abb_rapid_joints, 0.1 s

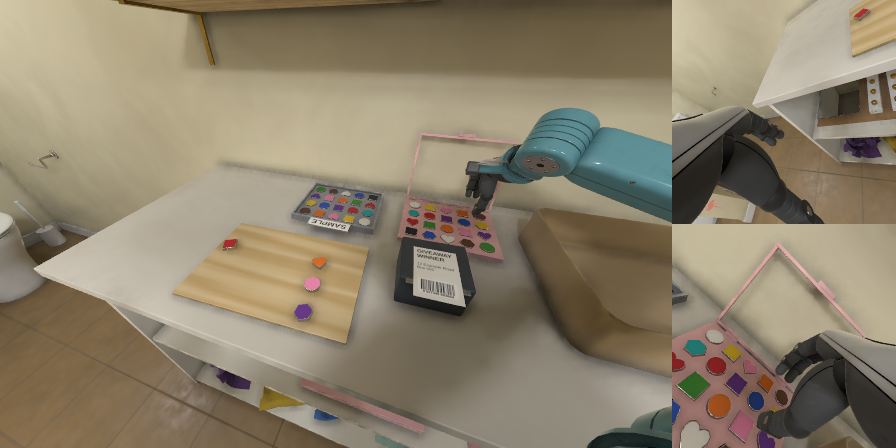R joints 107 94 -77 123 55 -84 69, 488 -510 101, 12 -10 -99, 74 -65 16, 49, tips 15 15 124, 24 79 125, 6 79 125. L joints 53 112 -30 141 81 -54 48, 418 363 84, 0 0 -100, -100 0 0, 96, tips 15 12 123, 21 -106 124, 4 -106 125. Torso joints 157. Base. Head -24 38. Camera 216 -35 380, 72 -32 -62, -41 -91 0
T_ROB_R: MoveAbsJ [106.5,94.0,-77.2,122.6,54.5,-83.9,68.5], vmax, fine, tool0;
T_ROB_R: g_MoveTo 49.0;
T_ROB_R: Set_thumb [14.9,15.0,124.5];
T_ROB_R: Set_index [23.7,78.7,125.4];
T_ROB_R: Set_middle [6.5,79.2,125.2];
T_ROB_L: MoveAbsJ [53.4,112.4,-30.3,141.3,81.3,-54.1,48.0], vmax, fine, tool0;
T_ROB_L: g_MoveTo 96.0;
T_ROB_L: Set_thumb [15.1,11.9,123.1];
T_ROB_L: Set_index [21.2,-105.6,124.3];
T_ROB_L: Set_middle [4.1,-106.2,125.3];
Set_torso [157.0];
Set_base [0.0,0.0,0.0];
Set_head [-24.1,38.1];

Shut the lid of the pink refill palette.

T_ROB_R: MoveAbsJ [108.6,91.3,-72.8,119.8,52.4,-84.9,64.5], vmax, fine, tool0;
T_ROB_R: g_MoveTo 50.1;
T_ROB_R: Set_thumb [15.1,14.1,124.4];
T_ROB_R: Set_index [23.6,79.2,125.3];
T_ROB_R: Set_middle [6.4,79.7,125.2];
Set_base [0.1,0.1,0.0];
Set_head [-23.9,38.0];
